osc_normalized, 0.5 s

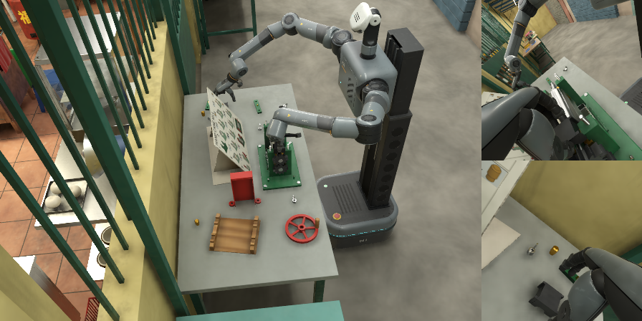R 688 -356 62, 0 -1 -100, 99 -13 0, 92, tips 17 -7 123, 28 100 125, 6 103 124, -13 40 67. L 493 201 205, 0 -1 -100, 10 99 -1, 28, tips 17 -25 123, 26 -69 124, 6 -69 125, -14 -43 56. Base. Camera 737 1512 1547, -4 -68 -73, -99 15 -9

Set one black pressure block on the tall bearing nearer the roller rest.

[0.003, 0.000, -0.017, 0.000, 0.000, 0.000, -0.08, 0.001, 0.073, -0.001, -0.009, -0.084, 0.000, 0.000, -0.102, 0.000, 0.000, 0.000, 0.000, -0.002, -0.001, -0.038, 0.000, 0.000, 0.000, 0.72, 0.000, 0.000, 0.000, 0.000, 0.000, 0.000, 0.000, 0.000, 0.000, 0.000, 0.000, 0.000, 0.000, 0.000, 0.000]
